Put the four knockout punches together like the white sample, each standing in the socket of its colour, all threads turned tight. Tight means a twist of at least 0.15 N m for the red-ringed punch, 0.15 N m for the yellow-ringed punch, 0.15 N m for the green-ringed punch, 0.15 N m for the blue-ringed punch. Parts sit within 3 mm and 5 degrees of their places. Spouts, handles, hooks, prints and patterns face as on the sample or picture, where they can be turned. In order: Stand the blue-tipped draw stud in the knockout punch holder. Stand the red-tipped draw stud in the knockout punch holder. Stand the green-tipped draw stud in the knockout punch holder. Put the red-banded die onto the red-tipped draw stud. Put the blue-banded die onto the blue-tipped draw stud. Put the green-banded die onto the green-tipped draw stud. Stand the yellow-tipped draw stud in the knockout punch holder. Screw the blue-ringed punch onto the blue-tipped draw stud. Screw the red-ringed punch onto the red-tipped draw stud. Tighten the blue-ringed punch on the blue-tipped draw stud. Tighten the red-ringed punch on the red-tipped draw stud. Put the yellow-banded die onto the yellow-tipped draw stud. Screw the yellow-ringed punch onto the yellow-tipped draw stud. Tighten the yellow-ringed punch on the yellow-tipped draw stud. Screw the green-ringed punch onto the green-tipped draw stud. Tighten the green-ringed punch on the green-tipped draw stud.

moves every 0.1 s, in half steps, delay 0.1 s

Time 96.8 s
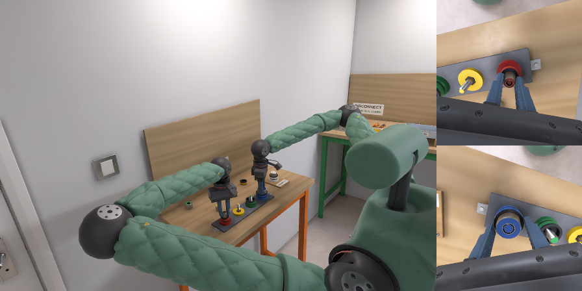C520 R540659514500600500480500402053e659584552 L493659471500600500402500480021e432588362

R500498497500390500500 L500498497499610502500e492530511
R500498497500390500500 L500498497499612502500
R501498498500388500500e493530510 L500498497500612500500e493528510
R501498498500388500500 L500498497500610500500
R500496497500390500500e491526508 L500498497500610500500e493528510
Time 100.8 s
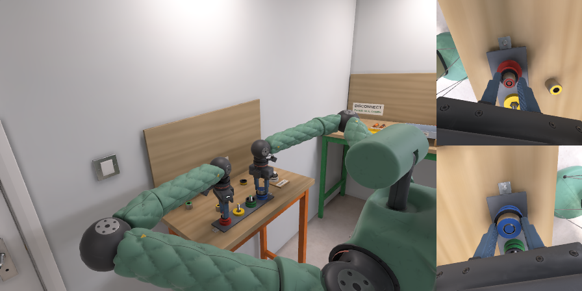C520 R540659515500600500566500425043e659591555 L493659471500600500454500589031e429598363

R501498496499608502500e492480494 L501498498500392500500e506480505
R500498497497608500500 L501498498500392500500
R501498496498610499500e488478493 L501496496500390500500e506480505
R499498494498608499500 L500498497502392501500
R499498494500608500500e488478493 L501498498502392501500e508478506
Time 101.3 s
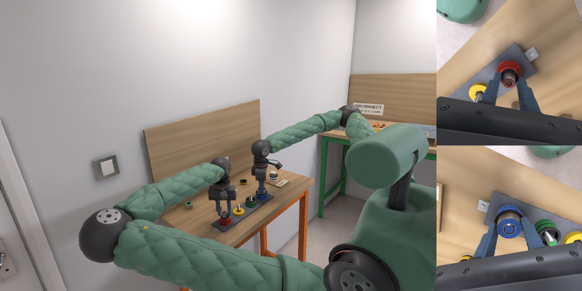C520 R540660515500600500469500405043e659584552 L493659471500600500400500505031e431591362

R499498494500610500500 L501498498500390500500
R499498494497612500500e490476490 L500496497500388500500e511476506
R498496496497610500500 L500498497500390500500
R498496496499610502500e488476489 L500496497500390500500e511474506
R498496496499610502500 L500496497500390500500
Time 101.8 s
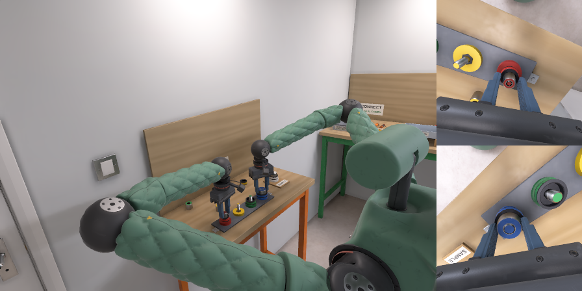C520 R540660515501600500402501479042e658577549 L494660471500600500445500416031e433583362

R500496497499600502500e488474489 L501496498500390500500
R500496497500586500500 L501498498500390500500
R500496497502566501500 L500498497500402500500e513474510
R500496497500548500500 L500498497500422500500
R500496497500530500500 L501496498500450500500
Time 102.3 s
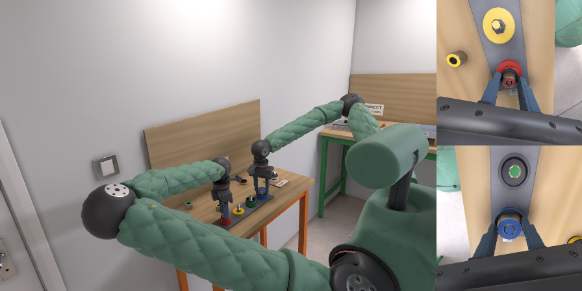C520 R540660514500600500415500553043e657569545 L493659471500600500539500408031e437575362

L501498498500480500500
hold
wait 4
R503496500
hold
L501496498
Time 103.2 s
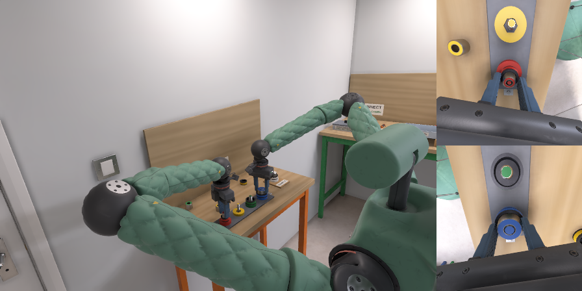C520 R540660514500600500420500560043e657568545 L493659471500600500552500415031e438573362

hold
hold
R503496500500494500500 L501498498500500500469
R503496500500488500500
R503496500500488500500
R500496500501494498512
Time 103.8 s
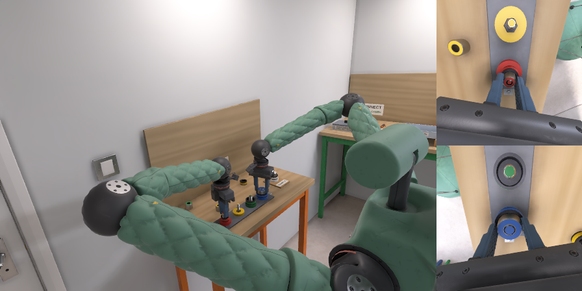C520 R540660514499600499417500555043e658569545 L493659471500600500552500415021e438573362

hold
hold
R502498497502498501500
hold
R501498498500500500500
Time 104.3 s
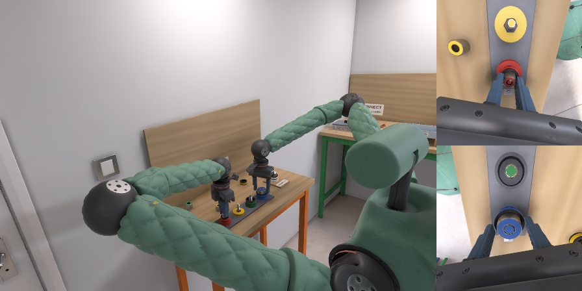C520 R540660514500600500415500553055e657569545 L493659471500600500552500415021e438572362

L501498498502506501500
L501498498500534500500
R501496498500496500500 L501498498500568500500e488528509
R501492498500480500500 L501498498501592498500
R501486498500458500500 L501498498501604498500e484538505
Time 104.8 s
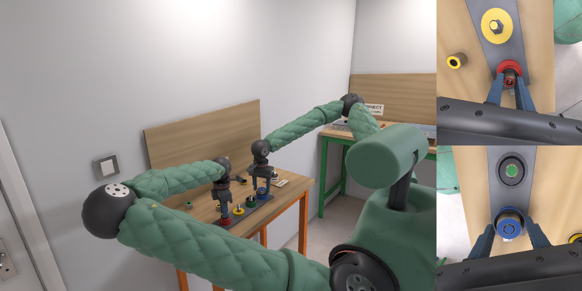C520 R540659515500600500414500551055e657569545 L493659471500600500520500402021e437575362

R500478500500432500500 L501498498500610500500
R499470504500412500500e497522510 L502498497500612500500
R494472515500404500500e494524511 L502498497500610500500e487536508
R488476526500402500500e491530516 L502498497500610500500
R485484534500402500500e487534518 L502498497498610499500
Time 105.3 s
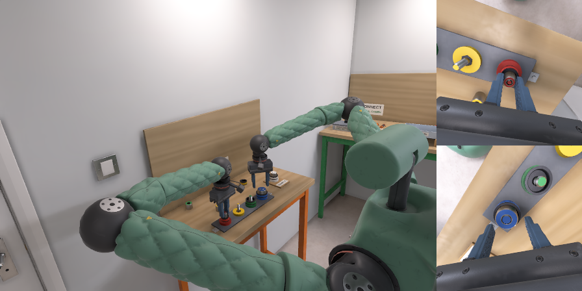C520 R539654517500600500402500480055e659574547 L493659471499600500426500433021e433583362

R483490535500402500500e484536518 L501498496498610499500
R482496537500402500500e484538518 L501498496500612497500
R482498537502402501500e482536517 L501498496500612500500
R482500537502400501500e481536516 L501498496500612500500
R482502537500402500500e479534514 L501498496498610499500
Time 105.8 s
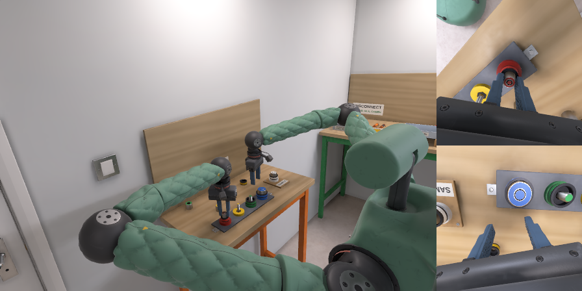C520 R534652528500600500457500410055e658582551 L493659471500600501405500531021e431591362

R482502537500402500500e479534514 L500498497498610499500
R482502537500400500500e478534513 L500498497500612500500
R484504538500402500500e479532512 L500498497500612500500
R483502535500402500500e479532512 L500498497499610502500
R483502535502400501500e474530511 L500498497500610500500
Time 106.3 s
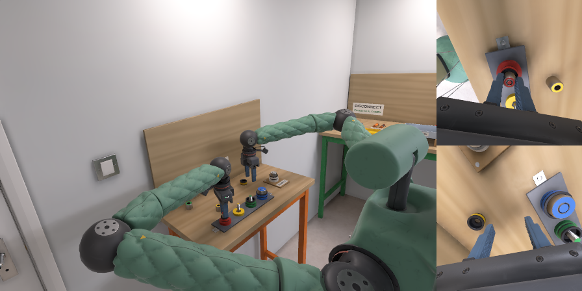C520 R529654539501600499546499411055e655590554 L493660471500600500479500598021e429598363

R482504537502400501500e474532511 L500498497500612500500
R482506537500402500500e473530510 L500498497500610500500
R482506537500404500500e474528508 L500498497500610500500
R483506535500404500500e474528508 L500498497500610500500
R483510532500402500500e474530508 L500498497500610503500
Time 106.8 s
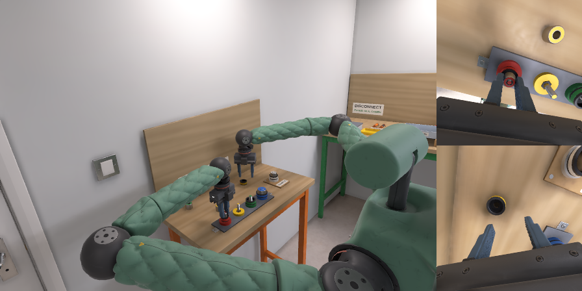C520 R524656549500600500599500484055e651596556 L493660471501600500574499568022e427604364

R484514531500402500500e474530508 L501498496499600502500
R488516526502406501500e477532508 L501498496500588500500
R492516514502422501500e481524506 L500498497500576500500
R498512503500442500500 L500498497500562500500
R501504498500470500500 L501498498500534500500
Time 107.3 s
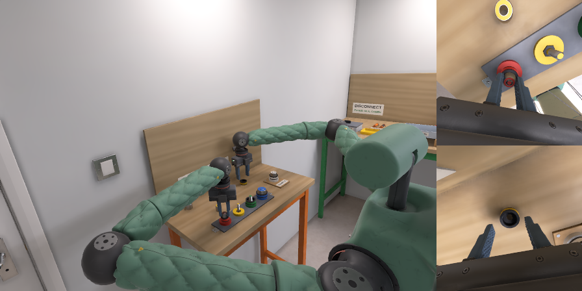C520 R521661556500600500579500562055e648603558 L493660471500600500600500491022e426608364

hold
hold
R501506498 L501498498500484500500
R501516498 L500498497500470500500
R501528498 L500498497500474500500
